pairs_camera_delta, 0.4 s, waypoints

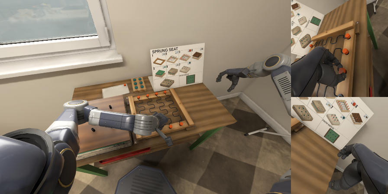R 468 -73 633, 0 64 76, -25 -74 62, 72, tips 15 3 125, 23 90 126, 6 91 126, -10 40 66, -21 39 60. L 80 174 587, 0 64 77, -68 56 -47, 5, tips 16 -32 125, 16 -61 126, 7 -44 66, -10 -42 59, -22 -41 54. Base. Head 11 50. Camera 610, 0 -64 -77

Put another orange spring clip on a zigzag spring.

R: position x=+0 y=+0 z=+0 rotation rx=-0.1 ry=+0.0 rz=+0.0 grip=+1 thumb thumb_x=+0 thumb_y=+0 thumb_z=+0 index index_x=+0 index_y=+0 index_z=+0 middle middle_x=+0 middle_y=+0 middle_z=+0 ring ring_x=+0 ring_y=+0 ring_z=-1 little little_x=+0 little_y=+0 little_z=+0 | L: position x=+0 y=+2 z=+3 rotation rx=+0.0 ry=-0.1 rz=+0.0 grip=-5 thumb thumb_x=+0 thumb_y=-7 thumb_z=-2 index index_x=+1 index_y=+7 index_z=-2 middle middle_x=+0 middle_y=+0 middle_z=+0 ring ring_x=+0 ring_y=+0 ring_z=-1 little little_x=+1 little_y=+0 little_z=+0 | base forward=+0 left=+0 turn_left=+0.0
